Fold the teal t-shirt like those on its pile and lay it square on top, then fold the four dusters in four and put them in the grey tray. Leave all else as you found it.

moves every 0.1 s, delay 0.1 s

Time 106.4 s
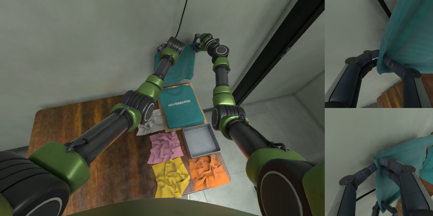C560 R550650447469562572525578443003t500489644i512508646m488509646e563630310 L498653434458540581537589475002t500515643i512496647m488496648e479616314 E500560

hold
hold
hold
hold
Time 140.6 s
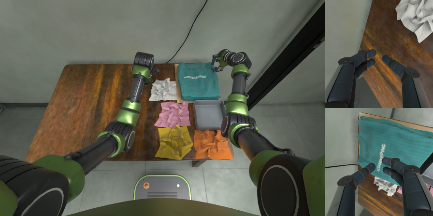C560 R581672425485590541530544415017t500482646i512516646m488516647e570634304 L468672402470573561534568435015t500517646i512485647m488484647e457640298 E500560

R490503483497498499500 L505508488503488497500
R488505479496498499500 L507510486504485496500
R486505476496497499500 L508511483505483494500
R485506473496497499500 L509513481505481493500
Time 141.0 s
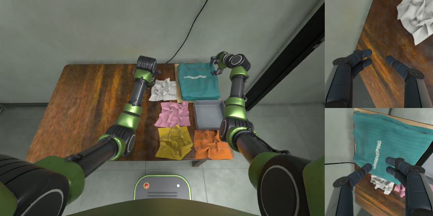C561 R577674419485592537533540415030t500476646i512523647m488523647e570638299 L470676396462572558547569445029t500524646i512477647m488478647e459643292 E500560

R484507472495497499500 L509513481505480492500
R483507471495497498500 L510514480505479492500
R483507471495497498500 L510515480505479492500
R483508471495497498500 L510515480504479491500
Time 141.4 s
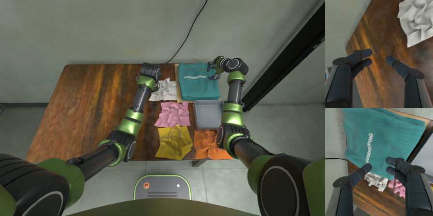C560 R573677411485594532537535414030t500476646i512523647m488523647e567643294 L473681390456572553563567461029t500524646i512477647m488477647e460646287 E500560

R483509471495498499500 L510514480504479491500
R483509471495498498500 L510513481503479490500
R483510471495498498500 L509514480503479490500
R483510471495498498500 L509514481503479489500
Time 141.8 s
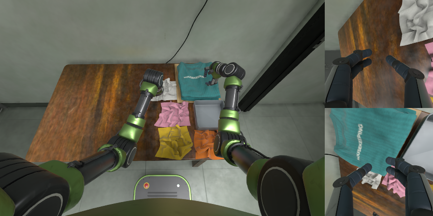C560 R568680403486595528539531413030t500476646i512523647m488523647e565646289 L476685385452574546575562478029t500524646i512477647m488477647e460647283 E500560

R483510471495498498500 L509514480503480489500
R483511471495498498500 L509514480502480489500
R483512471495498498500 L509513481502480489500
R483512471495498498500 L509514481501479488500
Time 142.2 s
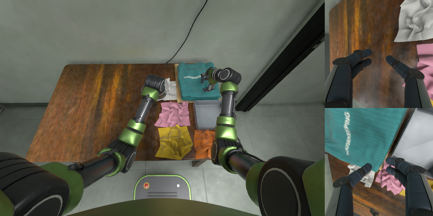C560 R563683394488597522542525413030t500476646i512523647m488523647e563649283 L479690379452579538585553498029t500524646i512477647m488477647e459649279 E500560

R483513471495498498500 L509514481501479487500
R483513471495498498500 L509514481500479487500
R483514471495498498500 L509514480500480487500
R483515471495499498500 L509513480500480487500
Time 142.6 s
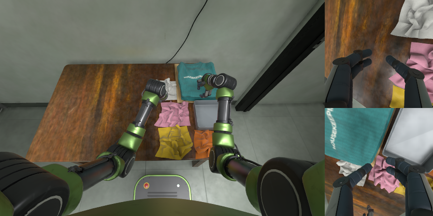C560 R558688385490598517544520412030t500476646i512523647m488523647e560652276 L482694373455585527589541518029t500524646i512477647m488477647e458651276 E500560

R484516472495499497500 L509513480500480486500
R483517471495499497500 L508514481499480486500
R483517471495499497500 L508514481499480486500
R483517471496499497500 L508514481498480485500
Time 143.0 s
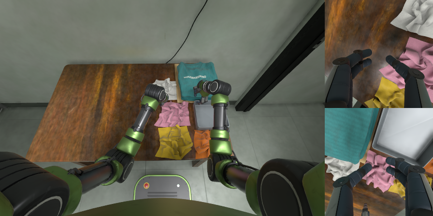C560 R553694375493599511546513412030t500476646i512523647m488523647e557654268 L486700366464592517588527540029t500524646i512477647m488477647e457653271 E500560

R483517471496499497500 L508513480498480485500
R483517471496499497500 L508513481498480484500
R483518471496499497500 L508514480497481485500
R484518472496499498500 L508514481497481485500
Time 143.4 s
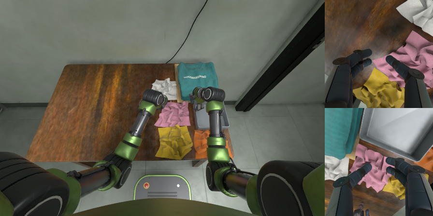C560 R548699367496600507547508412030t500476646i512523647m488523647e556656263 L489704361476597509581515556029t500524646i512477647m488477647e455654267 E500560

R484518473496499498500 L508513481497482485500
R486517475496500498500 L507512483497483486500
R487515477497500497500 L506511485497486487500
R490512481497500498500 L505509488498488489500
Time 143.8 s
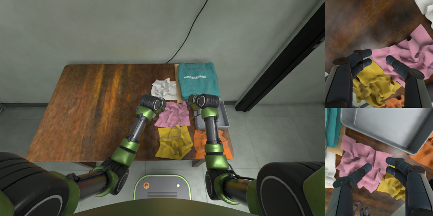C560 R543705358499600502547503412030t500476646i512523647m488523647e555657255 L492708355492600502569504572029t500524646i512477647m488477647e452655261 E500560

R492509485498500498500 L504507490498491491500
R495505491
R497502495 L501501496499497497500
L500500498
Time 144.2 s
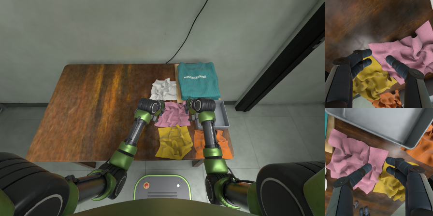C560 R541707355500600500548500412030t500476646i512523647m488523647e555657253 L493710353499600500564501577029t500524646i512477647m488477647e451656259 E500560

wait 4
R500500499
hold
hold
R499503500500499500500 L501500499500503500500
R498506501 L502501499500507500500
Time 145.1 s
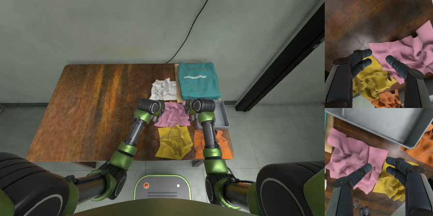C560 R541708354500600500548500412030t500476646i512523647m488523647e555657252 L493710353500600500564500577029t500524646i512477647m488477647e451656259 E500560

R497510502499498500500 L503503498500512501500
R497513502499498500500 L504505498500515501500
R496517502499497500500 L505508497499517501500
R496519502499497499500 L505511498499518500500
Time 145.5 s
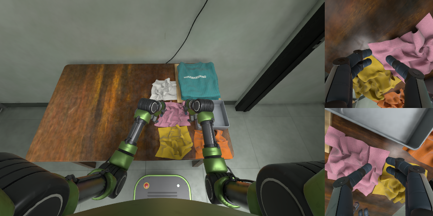C560 R540712355500600499550499413030t500476646i512523647m488523647e555657254 L494712352499600499574501567029t500524646i512477647m488477647e451656260 E500560

R496521502 L505514498499517500500
R497522501 L504517498500514500500
R498522501500499500500 L503519498500511500500
R499522500500499500500 L502521498500507500500
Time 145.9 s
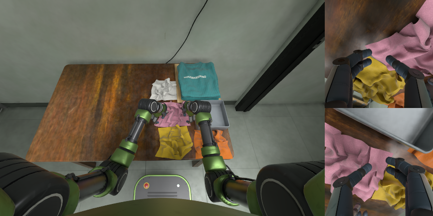C560 R539719356501600498551498414030t500476646i512523647m488523647e555657255 L496717352498600499584502554029t500524646i512477647m488477647e452655262 E500560

R500520500 L501522498
R500518499 L500522499
R500515499 L500520499
R500512499 L500517499
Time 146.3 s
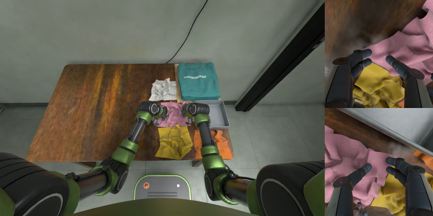C560 R539725356501600498552498415030t500476646i512523647m488523647e555657256 L496724352498600499586502551029t500524646i512477647m488477647e452655263 E500560

L500511499
L500506499
hold
Rt500499500 Lt500501500
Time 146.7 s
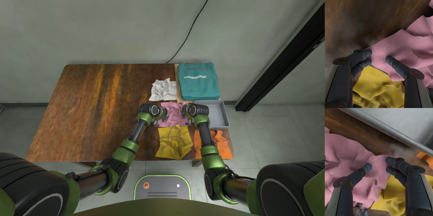C560 R539727356501600499552498415029t500477645i512523647m488523647e555657257 L496727352498600499586502551029t500523646i512477647m488477647e452655264 E500560

R500501499
hold
R499501500t500504500i500495500m500495500 L500501499t500495500i500505500m500505500
R499501501 L501501500
R498501502i500495500m500495500 L502501501i500505500m500505500
R498501502t500504501i500495500m500495500 L503501501t500495500i500505500m500506500
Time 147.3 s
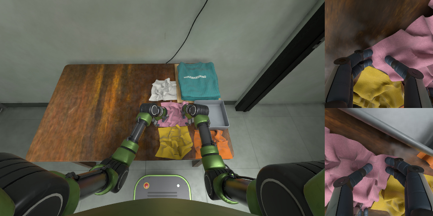C560 R539727357501600499552498415024t500479645i512520647m488520647e555656257 L497727352499600499586502551023t500520645i512480647m488480647e453655264 E500560

R498501502t500504501i500495500m500495500 L503501501t500496500i500505500m500505500
R498501503t500504501i500495500m500495500 L503501501t500496500i500505500m500505500
R498501503t500505500i500495500m500494500 L503501501t500496500i500505500m500506500
R498501503t500505500i500495500m500495500 L504501501t500496501i500505500m500505500
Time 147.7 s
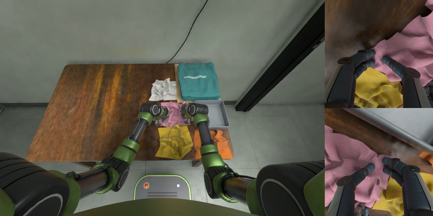C560 R538727358501600499552498415014t500484646i512515647m488515647e555656258 L498727353498600499586502551012t500515645i512485647m488486647e453655265 E500560

R498501503t500505500i500495500m500494500 L504501501t500496501i500505500m500505500
R497501503t500505500i500495500m500494500 L504501501t500496500i500505500m500506500
Rt500504500i500495500m500494500 L503501501t500495500i500506500m500506500
Rt500504501i500495500m500494500 Lt500495500i500506500m500506500
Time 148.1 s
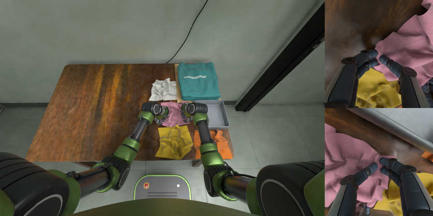C560 R538727359501600499552498415001t500490645i512509647m488508647e554656260 L499727354498600499586502551000t500509645i512491647m488492647e454654266 E500560

Rt500505500i500494499m500493499 Li500506500m500506500
Rt500505500i500494499m500493499 Lt500495500i500506500
Rt500506500i500494500 Lt500494497i500505498m500506497
Rt500507497i500495498m500494497 Lt500482490i500513493m500515492
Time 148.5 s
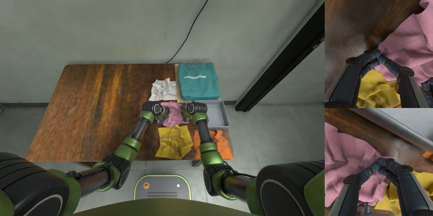C560 R537727360501600499552498415000t500493646i512505647m488505648e554656260 L499727354498600499586502551000t500507646i512496647m488494648e454654267 E500560

Rt500518490i500486493m500484492 Lt500473483i500521488m500524487
Rt500528482i500477487m500476487 Lt500470480i500522487m500527485
Rt500529481i500476487m500475486 Lt500471481
Rt500527482i500477487 Lt500472482
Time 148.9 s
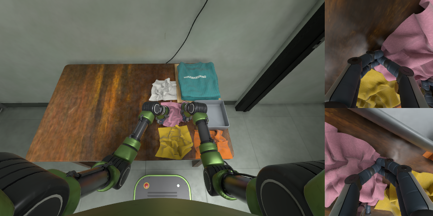C560 R537727359501600499552498415000t500498644i512502646m488501646e554656260 L499727354498600499586502551000t500504645i512501645m488494647e454654267 E500560

Rt500524484 Li500518489
hold
R500498499 L499499498
R500494499 L499495499
R501488499500499500500 L498489499500499500500
R501481499 L497481500501498500500
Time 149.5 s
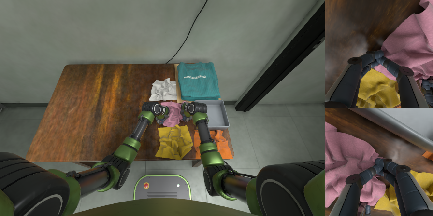C560 R538726359501600498552498415000t500500643i512500646m488499646e554656260 L499726354498600499586502551000t500504645i512501645m488494648e454654266 E500560

R501476498501498500500m500480488 L496476500501497500500
R501473498 L496473501501496499500
R501472498501498501500 L495472501500496499500
R502472498 L496472501500496499500
